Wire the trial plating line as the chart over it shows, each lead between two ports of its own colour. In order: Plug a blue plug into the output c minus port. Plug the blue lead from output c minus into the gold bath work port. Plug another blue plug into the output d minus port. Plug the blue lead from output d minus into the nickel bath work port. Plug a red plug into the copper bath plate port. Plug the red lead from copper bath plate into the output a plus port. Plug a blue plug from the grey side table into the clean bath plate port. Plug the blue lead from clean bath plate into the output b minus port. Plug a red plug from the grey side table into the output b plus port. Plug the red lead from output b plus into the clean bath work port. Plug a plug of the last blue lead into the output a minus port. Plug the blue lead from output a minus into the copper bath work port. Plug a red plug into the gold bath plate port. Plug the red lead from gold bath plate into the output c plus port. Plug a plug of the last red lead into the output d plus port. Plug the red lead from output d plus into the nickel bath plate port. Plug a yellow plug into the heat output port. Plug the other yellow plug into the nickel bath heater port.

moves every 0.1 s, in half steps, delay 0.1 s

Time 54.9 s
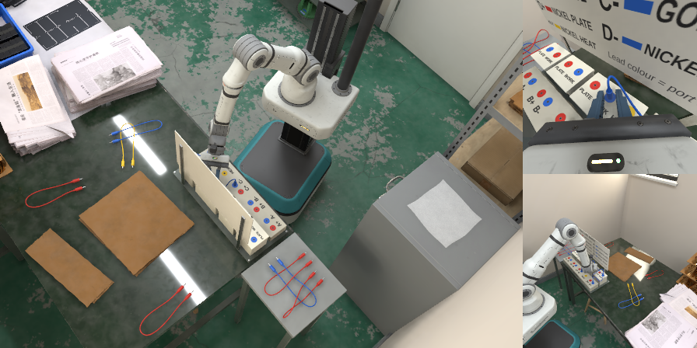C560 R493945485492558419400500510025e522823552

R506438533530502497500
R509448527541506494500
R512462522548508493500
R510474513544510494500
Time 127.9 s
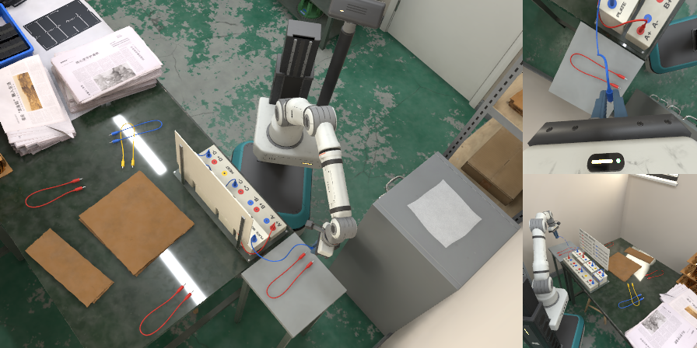C560 R584925420471596506524501597011e583846505

R445502624510490543500
R435508621510490543500
R427516615510490543500
R418524603510490543500
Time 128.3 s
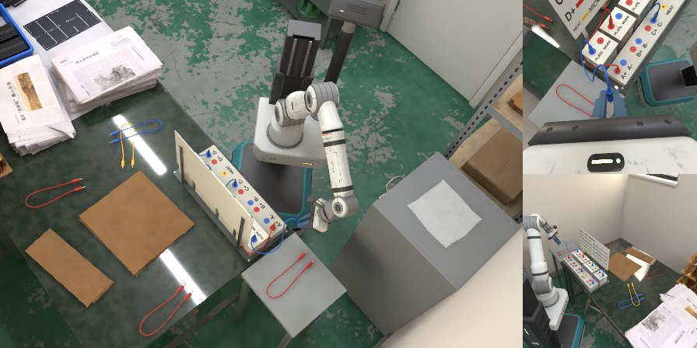C560 R571926444444582508517501599011e583837520

R408528593508492541500
R402534587508492541500
R399536582506490542500
R398538580506490542500
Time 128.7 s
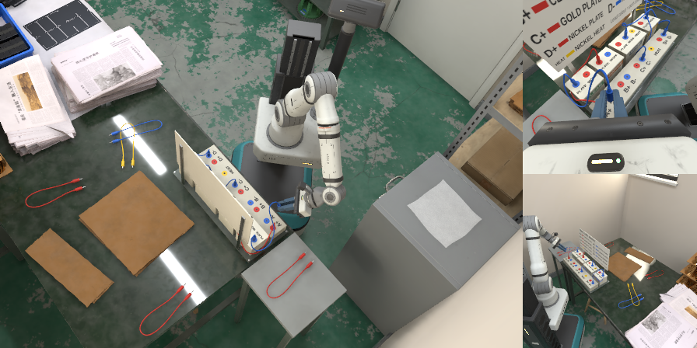C560 R552932461422562507510501600011e581834525

R401542577505492538500
R415556566505494530500
R432568553502496520500
R460568533501498510500
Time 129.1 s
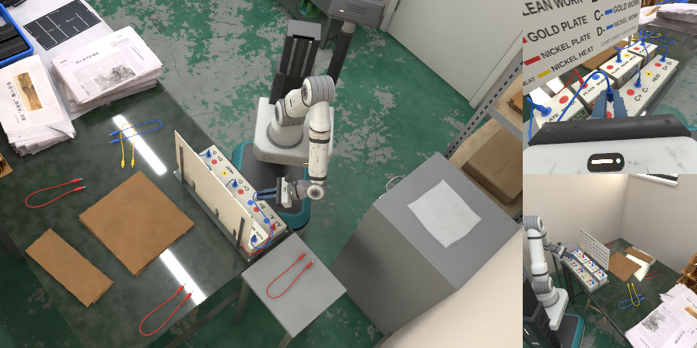C560 R534943474410543504504501600011e579837518

R483556513501500504500
R499532502
R500514500
hold
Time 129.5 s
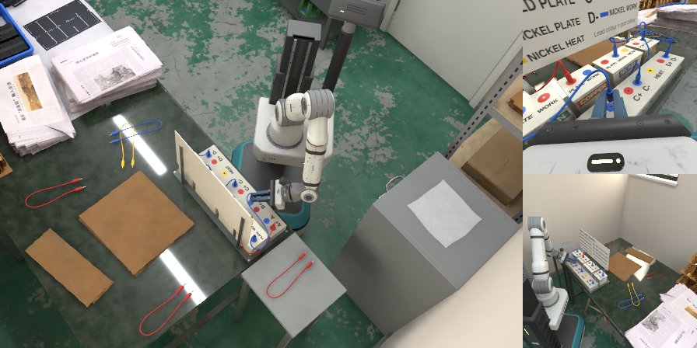C560 R532950475409541504504501600011e580841511

hold
R500506500
R500512500
R499514498
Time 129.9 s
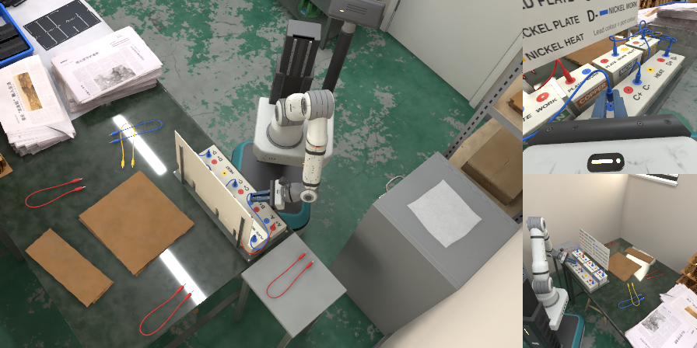C560 R532952475409542504504501600011e580842510

R499512498
R500510500
R501510502
R501510502
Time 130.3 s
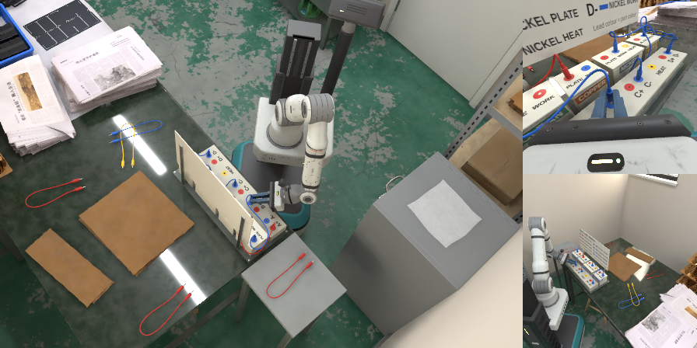C560 R532954475409541504504501600011e580843508

R500512500
R500516500
R501518502
R501518502
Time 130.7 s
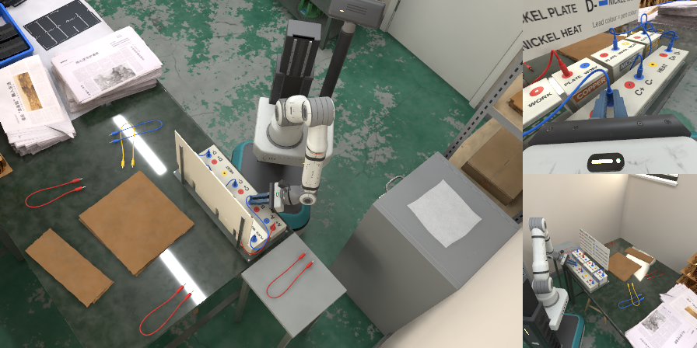C560 R532956475409541504504501600011e580845506

R501522502
R500520500
hold
R500508500
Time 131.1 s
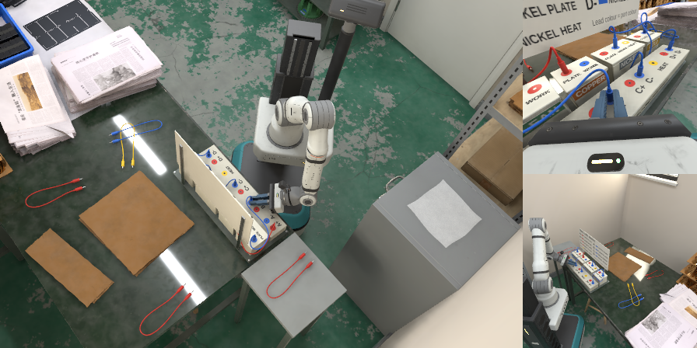C560 R532957475408539504504501600011e581846504

R501504502
R501500502
hold
R501498502
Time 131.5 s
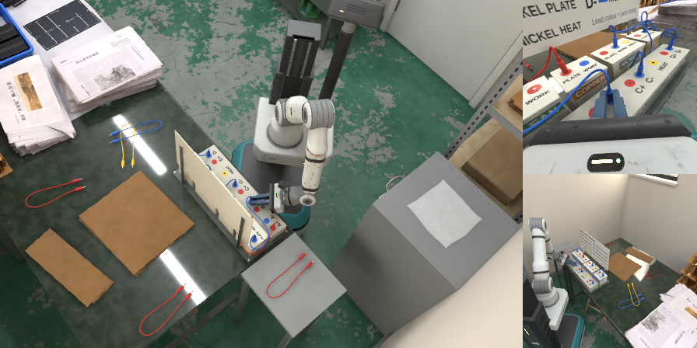C560 R532957475409541504504501600011e581846505

hold
hold
R501498502500500500514
R500500500
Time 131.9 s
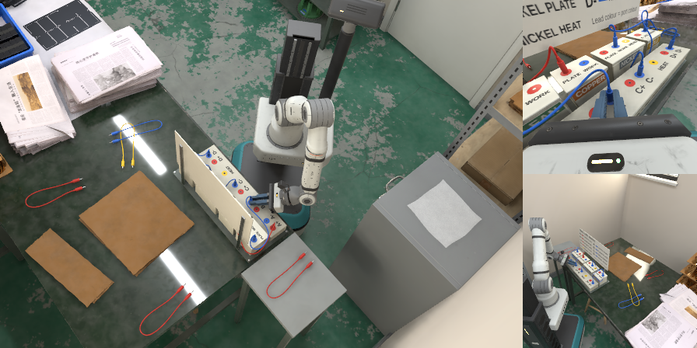C560 R532957475409541504504501600011e580845505

hold
R500500500
hold
hold
R506492500
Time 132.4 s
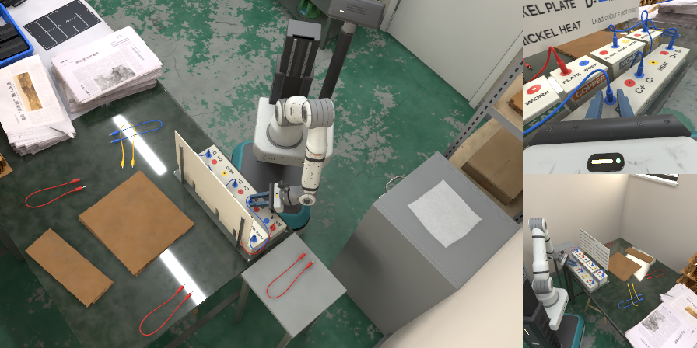C560 R532957475409541504504501600025e580845505

R518476499
R536452496501498496500
R552428491500496492500
R556430479500492479500
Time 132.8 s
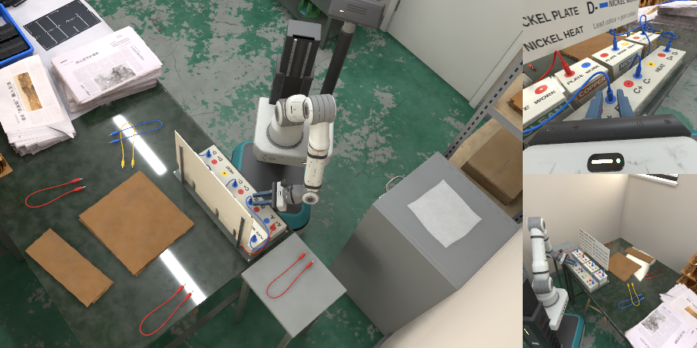C560 R537951474410543503503500600025e582839515

R555454461501484462500
R553480447502480449500
R550492442503478447500
R549498440505476446500
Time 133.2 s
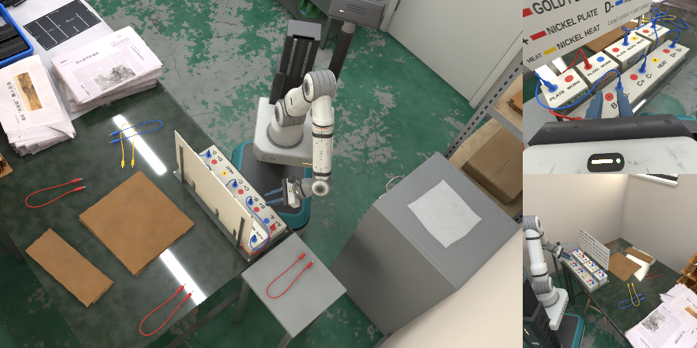C560 R549942466425566494492500600025e579832530

R547500438507476446500
R547502440510478447500
R547504440512478449500
R545508441514476448500
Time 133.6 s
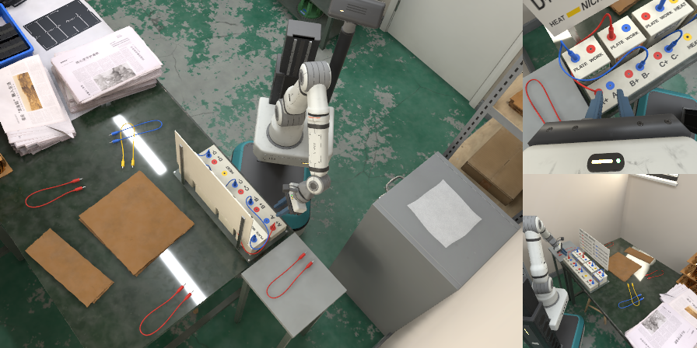C560 R559942454455589490476499597025e575831532

R545510441516476447500
R545514441518478449500
R547518440521478450500
R546522443521476450500
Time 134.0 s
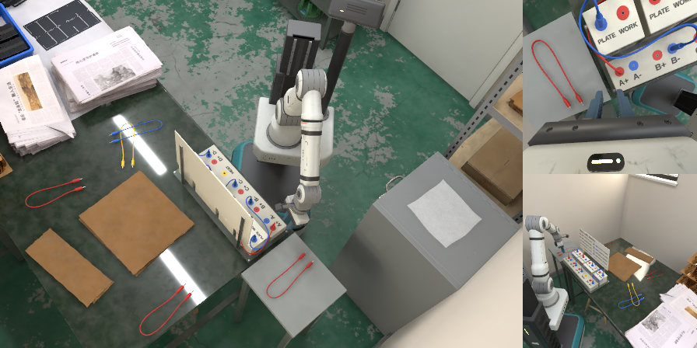C560 R568944442490599497461499592025e571836520

R546522445523476450500
R545526447525476451503
R545528447528478454500
R543530448531478456500
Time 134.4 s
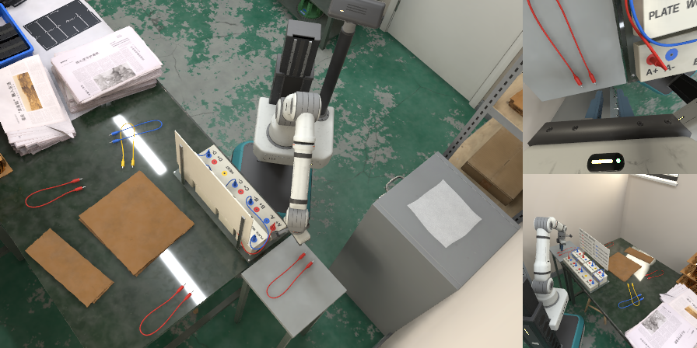C560 R578949431523596515446500584027e568848501

R543530448533478455500
R543534446534478459500
R543542446533480463500
R537546456525484472500
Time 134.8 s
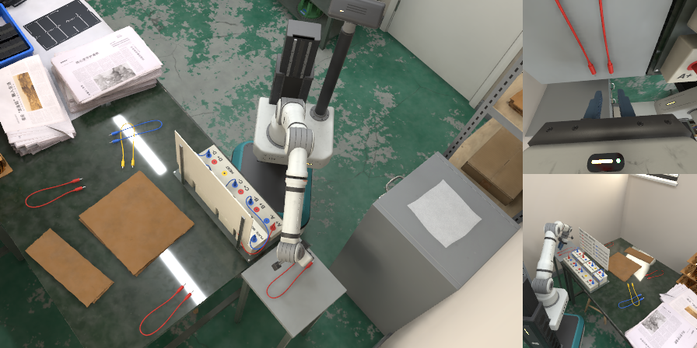C560 R587955420545580541433500575028e566874479

R522548475514492483500
R510534491507496494500
R504518499
R502506499500500500500
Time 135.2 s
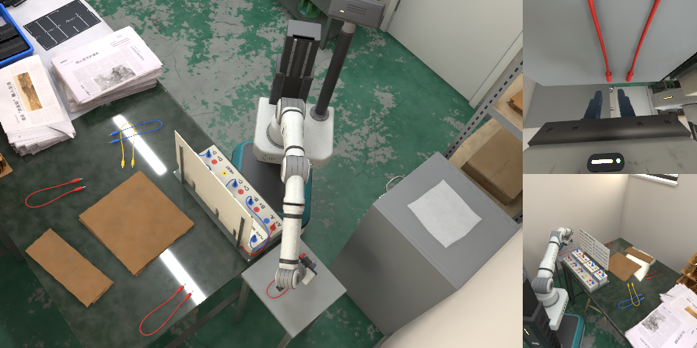C560 R591963415550570551429500570028e566888472

hold
hold
R501512504500502500495
R502526506
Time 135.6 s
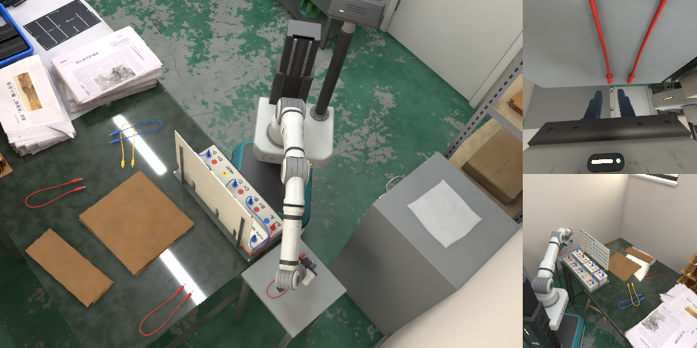C560 R591964415550570550429500570028e566888472

R502532506
R501532504
R501524502
R500516500
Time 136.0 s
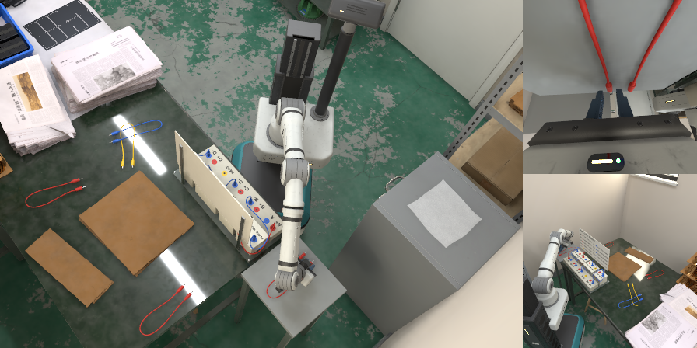C560 R591970416551570550429500571023e566890471

R500508500
hold
hold
R500498500500500500477
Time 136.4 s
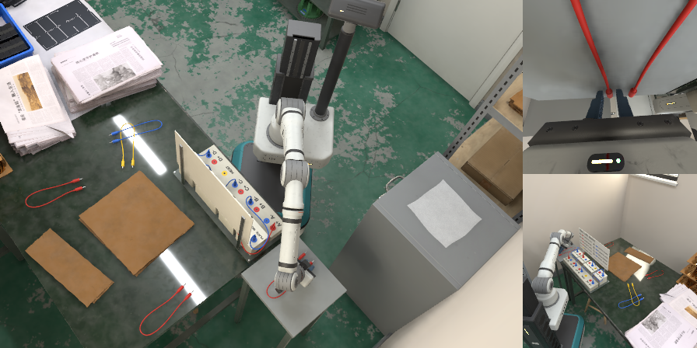C560 R591972416551570550430500571023e566890471

hold
hold
hold
hold
hold
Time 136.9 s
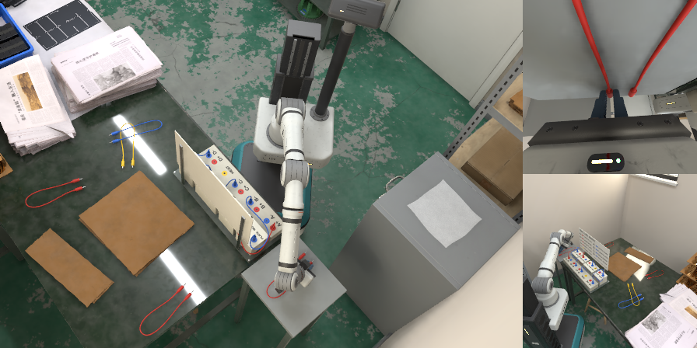C560 R591971416551570550430500571011e566890471

hold
R500492500
R500484500
R500472500
R501466502
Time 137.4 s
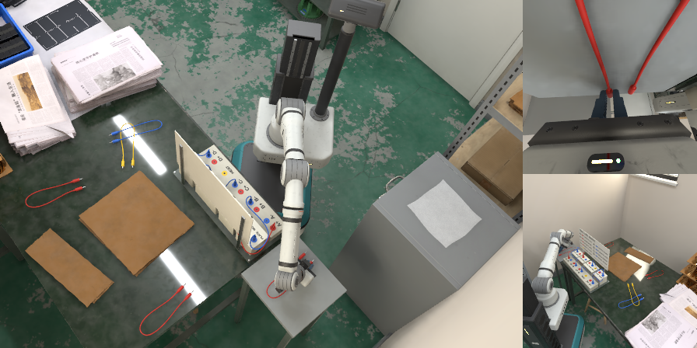C560 R591969416551570550430500571011e566889471

R501464502
R501470502
R500482500
hold
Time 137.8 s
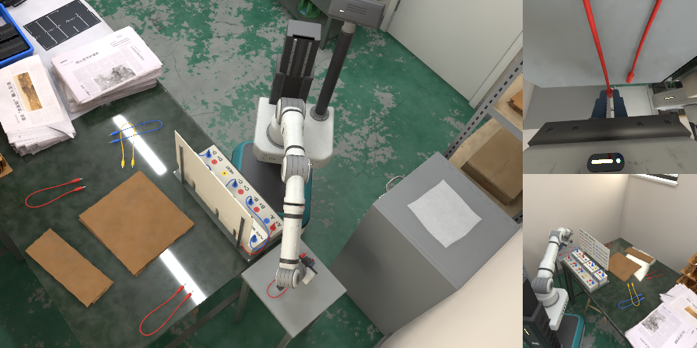C560 R591963416551570550430500571011e566886473

hold
hold
R500490500
R498478499499500502500
R495462497493502506500
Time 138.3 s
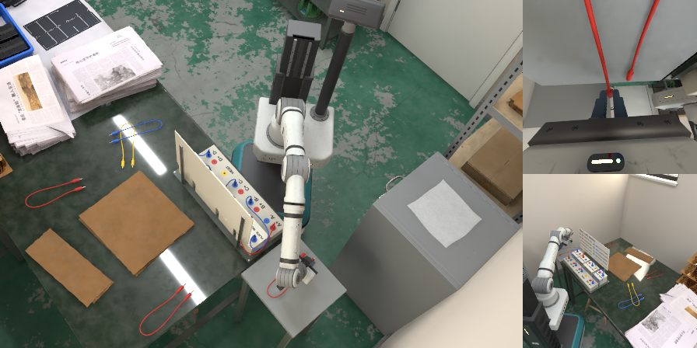C560 R591961416550571550430500571011e566885473

R493454498489502512500
R493448498484500515500
R493444498483500520500
R492436494481502522500
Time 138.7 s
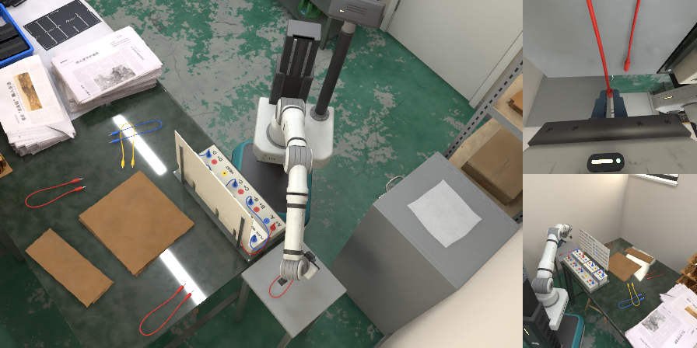C560 R590951415543580542430500572011e568874479

R490424493480502523500
R485410492474502526500
R485400492470502532500
R485392492465502537500
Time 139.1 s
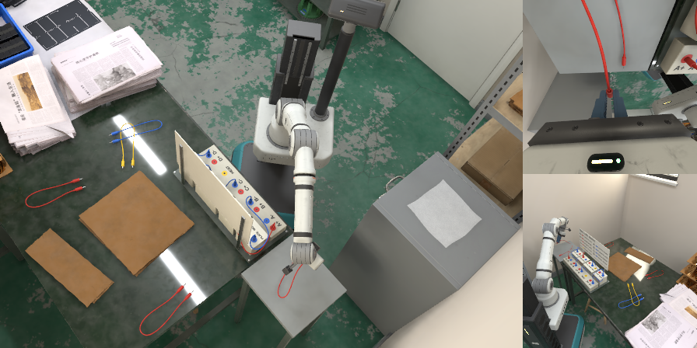C560 R587933413528593526431500573011e571859489

R485392490464502542500
R485392490462504542500
R487396491464504540500
R488402493467502537500
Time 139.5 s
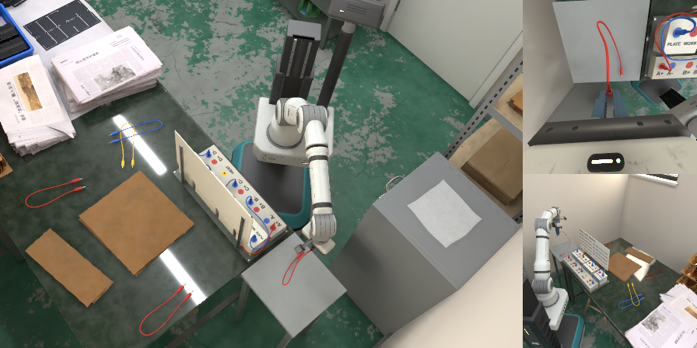C560 R584911411500600500433500574011e576846504

R487410491471502536500
R488416487472502533500
R491418484472502533500
R491426476472502533500
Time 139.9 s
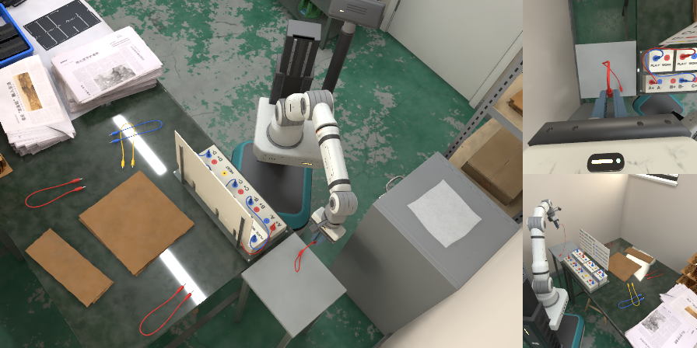C560 R582894408477595480434500575011e580840512

R492438467474504531500
R493454456475502528500
R494462450478502525500
R493468454483502522500
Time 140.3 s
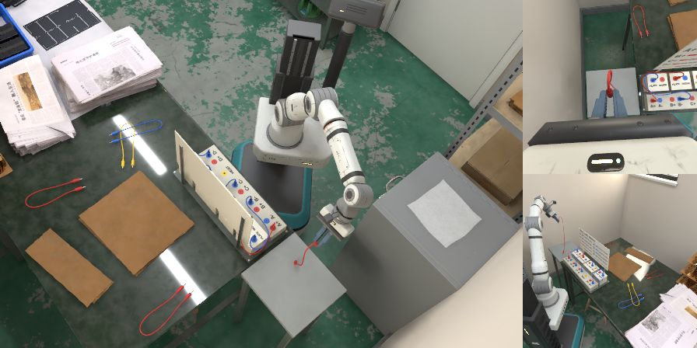C560 R581883400458584465435500576011e583841512

R495470460486502517500
R496480466489500514500
R496486466489500514500
R494494458489500514500
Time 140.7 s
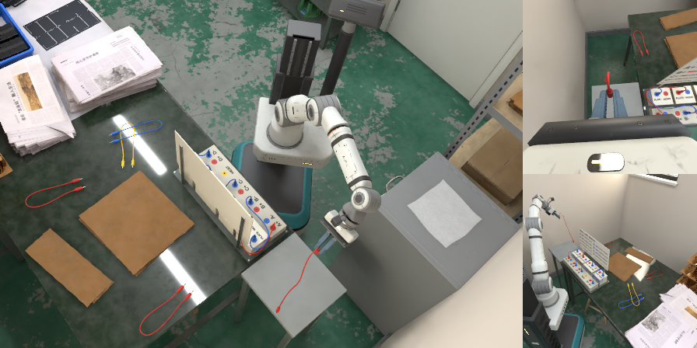C560 R580878392450576458436500577011e586845507

R495496454491502511500
R495498460494500508500
R495498470
R498496486496500501500
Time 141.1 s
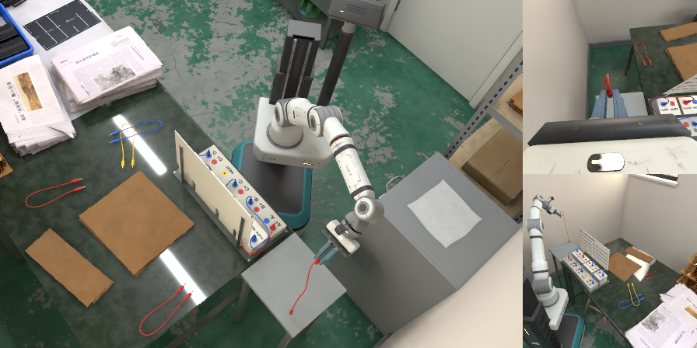C560 R579878384445571455436499577011e588851500

hold
hold
hold
hold
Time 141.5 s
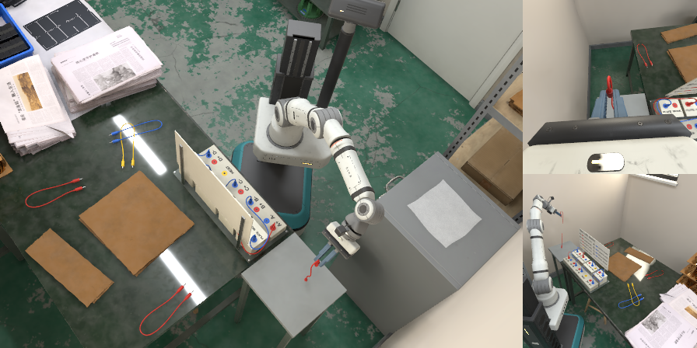C560 R579878384445570454436501577011e588851500

hold
hold
hold
hold
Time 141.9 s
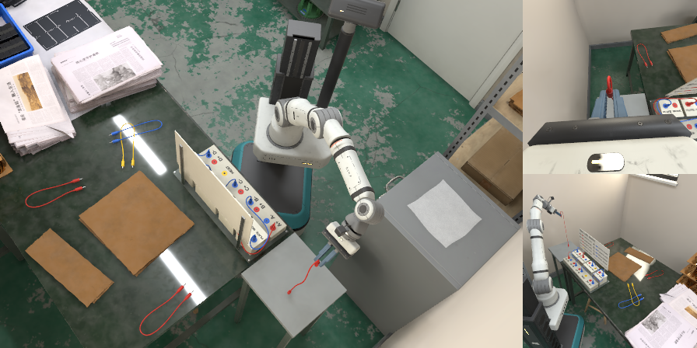C560 R579878384445570454436501577011e588851500

hold
hold
R491502519
R481508543
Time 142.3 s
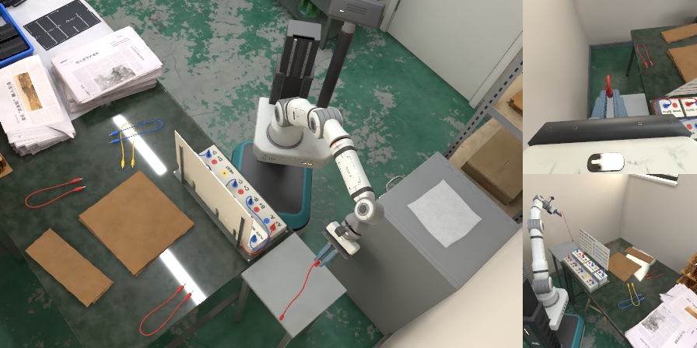C560 R578878385445570455436500577011e587850501

R468512576500504500500
R461518597502506499500
R459526610502510499500
R456532615502512499500
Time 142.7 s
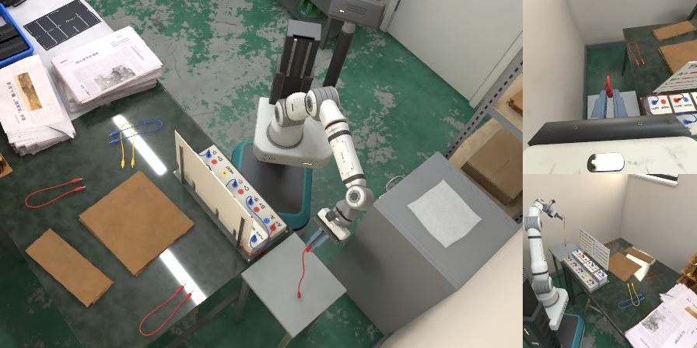C560 R571882402443570456439500579011e582837519

R456540615502512499500
R458546612502512499500
R460556607502514499500
R461566603502514499500
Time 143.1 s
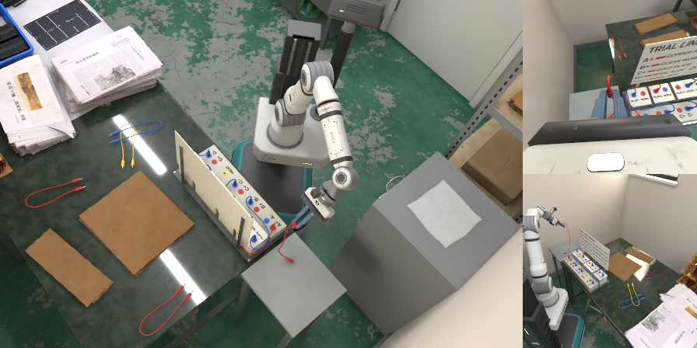C560 R562891425440570461446500584011e577829537

R461574597502512499500
R461576595502512499500
R461584588502512499500
R461590580500514500500
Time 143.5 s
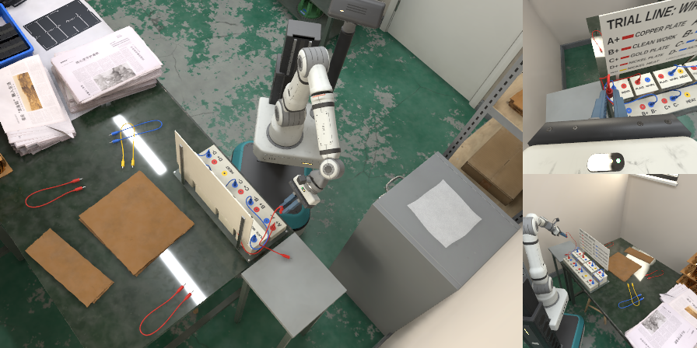C560 R554907445437571467454500589011e574827547

R459594574500512500500
R461594572502512499500
R461596572502512499500
R460596570500512500500
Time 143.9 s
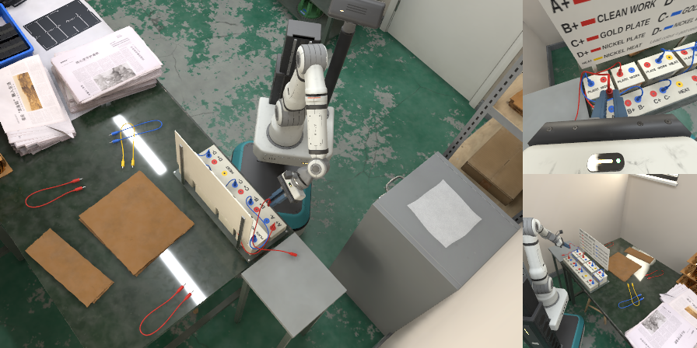C560 R545927460435571473461500592011e573827548

R467598558500510500500
R474598541
R487582520502504499500
R496558507
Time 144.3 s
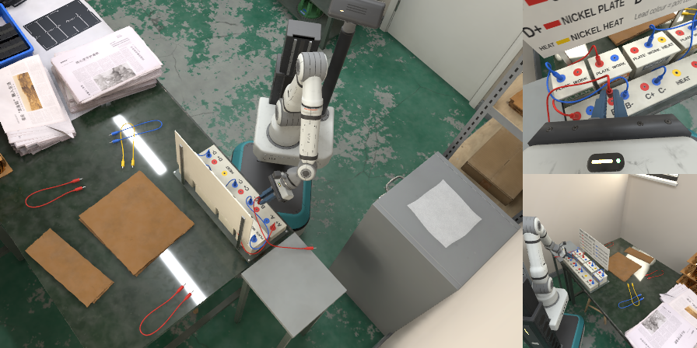C560 R539946468433571476466499594011e573829537

R500530500
hold
R500500500
hold
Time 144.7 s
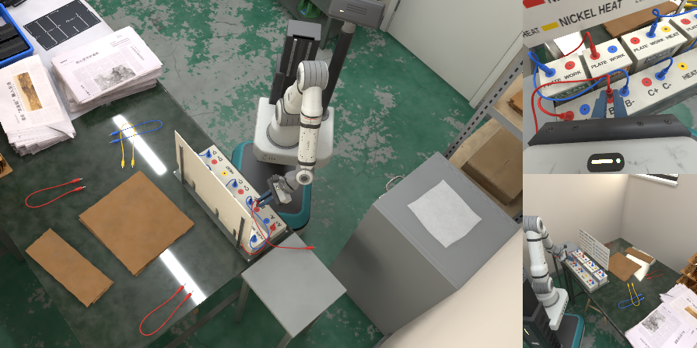C560 R539950469433571477467499594011e574830533

hold
R499502498
R501508496
R501512496
R501514498
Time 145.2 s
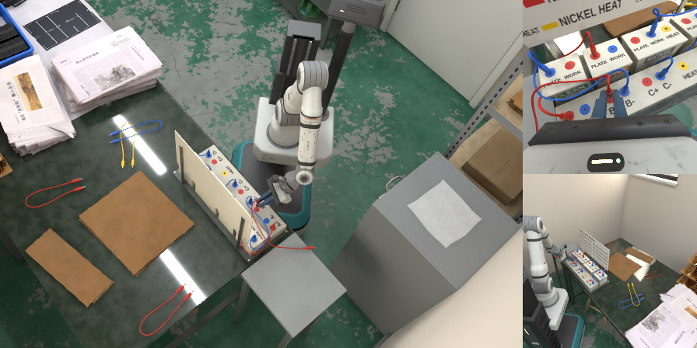C560 R539951468433571477467499594011e574831532

R500512500
R500510500
R500508500
R500508500
